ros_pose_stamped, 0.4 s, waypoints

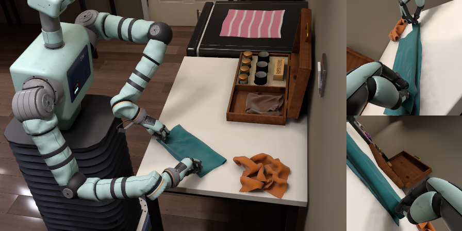R 530 -163 21, 41 45 -80, 43 68 60, 0, tips 10 46 99, 16 39 102, 4 48 105. L 372 -14 20, 16 18 -97, -99 8 -15, 0, tips 11 -45 99, 17 -47 105, 2 -45 104. Base. Camera 773 -1150 1087, -23 75 -62, 97 21 -10
right_pose: {position: {x: 0.5304, y: -0.1625, z: 0.0208}, orientation: {x: 0.279, y: 0.906, z: 0.288, w: 0.135}}
right_gripper: {position: 0.0000}
right_thumb: {thumb_x: 0.0101, thumb_y: 0.0457, thumb_z: 0.0991}
right_index: {index_x: 0.0162, index_y: 0.0392, index_z: 0.1020}
right_middle: {middle_x: 0.0040, middle_y: 0.0480, middle_z: 0.1051}
left_pose: {position: {x: 0.3724, y: -0.0144, z: 0.0205}, orientation: {x: -0.678, y: 0.725, z: 0.013, w: 0.121}}
left_gripper: {position: 0.0000}
left_thumb: {thumb_x: 0.0113, thumb_y: -0.0450, thumb_z: 0.0988}
left_index: {index_x: 0.0173, index_y: -0.0466, index_z: 0.1049}
left_middle: {middle_x: 0.0021, middle_y: -0.0450, middle_z: 0.1041}
base: {forward: 0.0000, left: 0.0000, turn_left: 0.000}

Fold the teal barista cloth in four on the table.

right_pose: {position: {x: 0.5300, y: -0.1629, z: 0.0195}, orientation: {x: 0.279, y: 0.904, z: 0.295, w: 0.137}}
right_thumb: {thumb_x: 0.0161, thumb_y: 0.0597, thumb_z: 0.0910}
right_index: {index_x: 0.0168, index_y: 0.0292, index_z: 0.0966}
right_middle: {middle_x: 0.0044, middle_y: 0.0373, middle_z: 0.0995}
left_pose: {position: {x: 0.3720, y: -0.0150, z: 0.0179}, orientation: {x: -0.675, y: 0.728, z: 0.013, w: 0.121}}
left_thumb: {thumb_x: 0.0159, thumb_y: -0.0588, thumb_z: 0.0908}
left_index: {index_x: 0.0165, index_y: -0.0284, index_z: 0.0958}
left_middle: {middle_x: 0.0036, middle_y: -0.0372, middle_z: 0.1000}
